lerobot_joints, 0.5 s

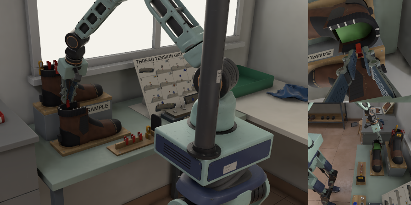R joints -25 39 -4 95 -14 25 31, 627 207 208, 39 1 -92, -5 100 -1, 18. Torso joints 431. Base. Camera -682 748 757, 74 -55 -38, -58 -81 3
{"j1.pos": -25.3, "j2.pos": 38.9, "j3.pos": -3.8, "j4.pos": 95.1, "j5.pos": -13.5, "j6.pos": 24.9, "j7.pos": 31.1, "grip.pos": 13, "t1.pos": 430.8, "forward.pos": 0.0, "left.pos": 0.0, "turn_left.pos": 0.0}

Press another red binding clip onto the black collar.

{"j1.pos": -21.2, "j2.pos": 28.8, "j3.pos": -3.1, "j4.pos": 108.8, "j5.pos": -13.1, "j6.pos": 20.7, "j7.pos": 27.5, "grip.pos": 16, "t1.pos": 430.8, "forward.pos": 0.2, "left.pos": 0.0, "turn_left.pos": 0.0}
